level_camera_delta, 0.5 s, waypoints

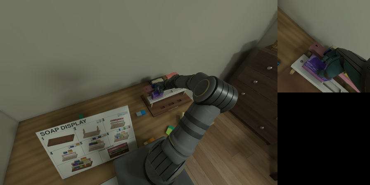R 137 616 560, -10 99 -2, -41 -2 91, 20, tips 12 21 104, 19 53 105, 5 54 105. Base. Camera 735, 0 74 67, 100 0 0

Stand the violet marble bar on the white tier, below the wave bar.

R501504501499500502485t501521493i499489496m500490496 B500500500
